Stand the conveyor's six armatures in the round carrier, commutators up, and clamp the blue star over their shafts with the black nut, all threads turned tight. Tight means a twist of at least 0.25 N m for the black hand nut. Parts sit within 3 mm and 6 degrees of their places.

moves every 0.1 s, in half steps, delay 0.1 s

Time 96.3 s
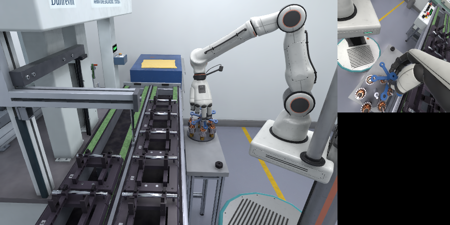C526 R551628518508595531501531405024t522545675i534589677m509590677r486560579l469559573e623509491

R510472582465508504500
R508480569465502507500
R505492557471498510500
R504508544479498508500
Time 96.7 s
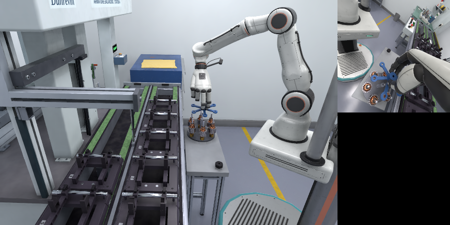C526 R553623533502600505498505400024t522545675i534589677m509590677r486560579l469559573e619513502

R504524530487498505500
R502526515493500504500
R502518503
R502510499
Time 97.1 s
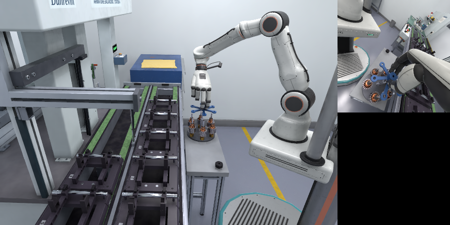C526 R553629536500600499497499400024t522545675i534589677m509590677r486560579l469559573e616516508

hold
hold
hold
R503504501498498501500
R503512501496496500500
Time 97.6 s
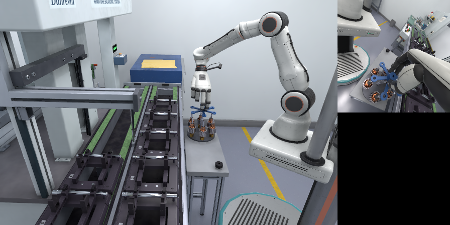C526 R553629536500600500498500400024t522545675i534589677m509590677r486560579l469559573e616516508

R503514501
R502512499
R502512499
R502514499
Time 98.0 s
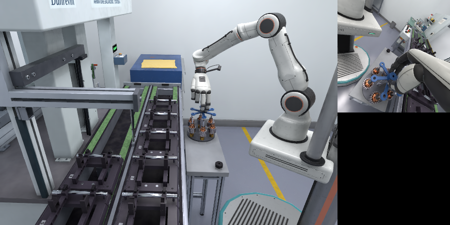C526 R553633536500600498499498400024t522545675i534589677m509590677r486560579l469559573e614518510

R502516499
R503518498
R503516498
R503512501
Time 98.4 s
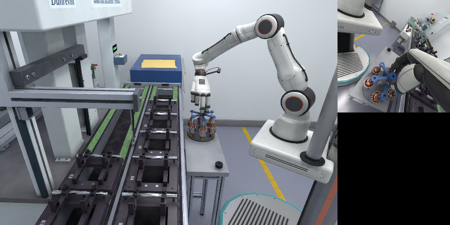C526 R553636536500600498499498400024t522545675i534589677m509590677r486560579l469559573e613519511

R503512501
R502514499
R502516499
R502514499
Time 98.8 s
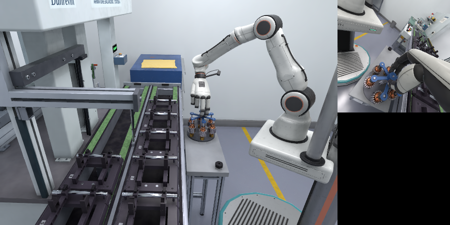C526 R553640536500600498499498400024t521545675i534589677m509590677r486560579l469559573e612520512

hold
hold
hold
R503498501
